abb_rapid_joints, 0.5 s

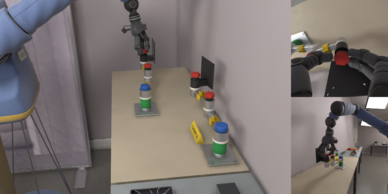R joints 124 -6 -114 93 -70 22 121, 723 210 203, 18 -12 -98, 42 91 -4, 36, tips 0 -27 157, 15 29 159, -15 34 160. Torso joints 653. Base. Camera 447 -1353 712, 16 88 -44, 98 -19 -3
MoveAbsJ [123.6,-6.3,-114.5,92.6,-69.6,22.5,120.6], vmax, fine, tool0;
g_MoveTo 35.9;
Set_thumb [0.0,-27.1,157.1];
Set_index [15.2,29.0,158.9];
Set_middle [-15.2,33.6,160.1];
Set_torso [653.0];
Set_base [0.0,0.0,0.0];

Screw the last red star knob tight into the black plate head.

MoveAbsJ [126.3,-0.9,-117.8,98.8,-55.1,20.4,76.4], vmax, fine, tool0;
g_MoveTo 29.9;
Set_thumb [0.0,-24.4,158.1];
Set_index [15.2,30.6,160.0];
Set_middle [-15.2,24.9,160.1];
Set_base [0.0,0.1,0.0];
